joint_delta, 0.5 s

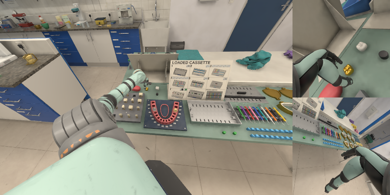R joints 36 -13 18 131 59 -164 56, 438 -224 1041, 0 0 -100, 100 0 0, 81, tips 13 -10 103, 18 89 104, 3 90 105. L joints 15 48 8 68 50 -65 40, 472 611 837, 0 0 -100, -82 -57 0, 31, tips 13 -9 104, 13 -69 105, 5 -36 62. Torso joints 301. Base. Head 52 45. Camera 78 66 1430, 39 55 -74, 78 -62 -5

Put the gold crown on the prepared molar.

R500499501501500499500500 L553485477374473587438497t500496500i500503500m500500500 B500500500 E500500
